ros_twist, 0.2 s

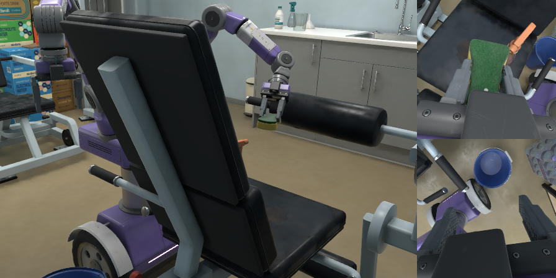R 247 -473 948, 1 0 -100, -40 -92 0, 94. L 532 132 845, 26 -68 -68, -93 -37 2, 45. Camera 1269 -1045 1257, -61 71 -34, 76 66 2

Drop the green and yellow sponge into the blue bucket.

right_twist: {linear: {x: 0.000, y: 0.000, z: 0.000}, angular: {x: 0.00, y: 0.00, z: 0.00}}
right_gripper: {position: 0.094}
left_twist: {linear: {x: -0.193, y: -0.100, z: 0.085}, angular: {x: 0.00, y: 0.04, z: -0.23}}
left_gripper: {position: 0.042}
